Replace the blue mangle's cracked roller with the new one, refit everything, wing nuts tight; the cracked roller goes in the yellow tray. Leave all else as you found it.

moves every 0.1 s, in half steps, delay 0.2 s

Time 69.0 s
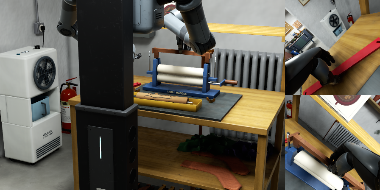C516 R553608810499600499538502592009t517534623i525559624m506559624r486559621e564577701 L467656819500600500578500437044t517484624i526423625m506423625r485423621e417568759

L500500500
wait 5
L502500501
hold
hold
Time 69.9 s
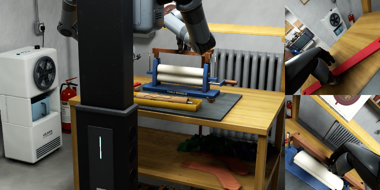C516 R553608810499600499538502592009t517534623i525559624m506559624r486559621e564577701 L467656819500600500578500437044t517484624i526423625m506423625r485423621e418568759

hold
R502502501498502499500t503525490r500498500 L498506499
R503506499 L498516499502502501500
R500510500 L500526500
R500516500 L503530499500502500500t500497500i500503500m500504500r500503500
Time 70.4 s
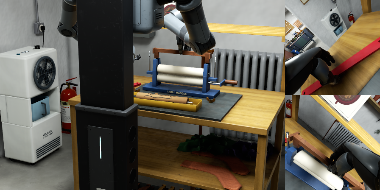C516 R554608810499600498539502592009t517534623i525559624m506559624r486559621e564577702 L467657819500600500578500437044t517484624i526423625m506423625r485423621e418568759

R500532500 L500524500t500495500i499505500m500506500r500505500
R501548498 L500514500t500495500i499505500m500506500r500505500
R501542498 L498506499t500495500i499506500m500506500r500505500
R498526499 Lt500496500i499506500m500506500r500505500
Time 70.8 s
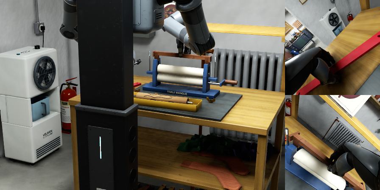C516 R554616810499600498539503592009t517533623i525559624m506559624r486559622e563578701 L467663819500600500577500436035t517480624i526428625m506429625r485427621e421571758

R498516499 Lt500495500i499506500m500506500r500505500
R498512499 Lt500495500i499506500m500506500r500505500
R500508500 Lt500499499i499506499m500501499r500505500
R500504500r500497499 Lt501488497i500506498m500504498r501507500
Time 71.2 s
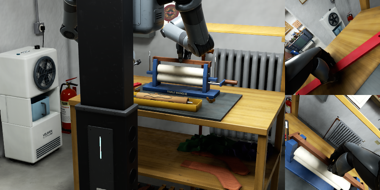C516 R554620810499600498539502592009t517533623i525559624m506559624r486559622e562579700 L467663819500600500577500436027t517478624i525434625m506434626r486433621e421571758

Lt502477494i499510497m500506497
Lt503468490i499514495m500508497r500505498
Lr500506498
Lt503469490i499515495m500509497
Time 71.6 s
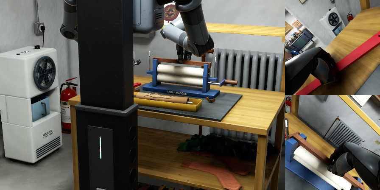C516 R554621810499600498539502592009t517533623i525559624m506559624r486559622e562579700 L467663819500600500577500436024t517476624i525436625m506436624r486436622e421571758

R500500500t502519493i499489495m500491495 L500498500r500505498
Rt500507499i500496499m500497499r500499500 L502488501
R500498500t500499500i500501500m500501500r500501500 L504474501
Ri500502500m500502500r500502500 L506456500500502500500e482482510
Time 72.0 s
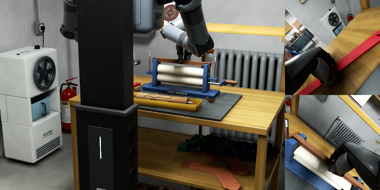C516 R554621810499600498539502592009t517533623i525559624m506559624r486558621e562579700 L467663819500600500577500436024t517476624i525436625m506436625r486437621e421571758

R501494498t500499499i500502500m500502500r500503500 L513440498500506500500e476476515
R501484498t500499499i500502500m500502500r500503500 L522422497500510500500e475472517
R504472495500502500500t500498500i500502500m500502500r500503500 L531408496500512500500e478472515
R508468488500504500500t500492500i501508500m500508500r499510500 L534400495500514500500e481470517
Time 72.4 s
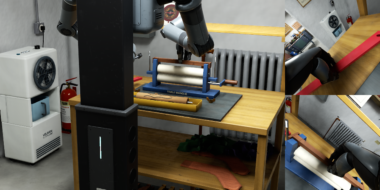C516 R554620810499600498539502592014t517531623i525562624m506561624r486561622e562579700 L469653819500600500575500434024t517476624i525436625m506436625r486437621e417567760

R516472478500504500500m500508500 L534400495500514500500e485468518
R531480460500506500500e525508466 L533402497500514500500e489468519
R544488441500508500500t500498500r500502499e530514449 L533402497497514501500e493470519
R552496429500510500500 L534402495497514501500e498472518
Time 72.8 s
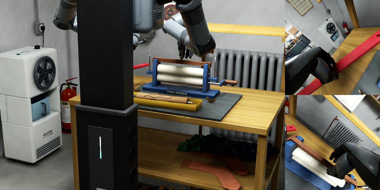C516 R557613805499600498542502591030t517523623i526569624m506569624r485571622e565580696 L477629818500600501567500425024t517476624i525436625m506436625r486437621e412559764

R557502422500512500500i500501500 L534404495500514500500e502470520
R558508419500510500500 L534424495500514500500
R556512420501510498500 L537444496500516500500
R551518427501510498500 L553468495500522500500
